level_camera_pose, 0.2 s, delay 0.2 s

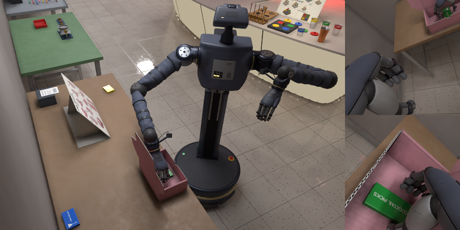R -24 1210 970, 0 100 0, 49 0 -87, 67, tips 15 5 124, 21 88 126, 4 88 125, -12 88 121, -27 86 110. L 465 901 1099, 1 100 0, 66 0 75, 40, tips 15 -20 124, 21 -75 126, 4 -75 126, -12 -75 122, -27 -77 109. Base. Camera 2045, 2 64 77, 100 -3 0
R494803493500600500549500413067t500500500i500500500m500500500r500500500l500500500 L616725525501600500566500575040t500500500i500500500m500500500r500500500l500500500 B500500500

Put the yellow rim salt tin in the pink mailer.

R494783493500600500549500413067t500499500m500501500r500500501l499503498 Lr500499500
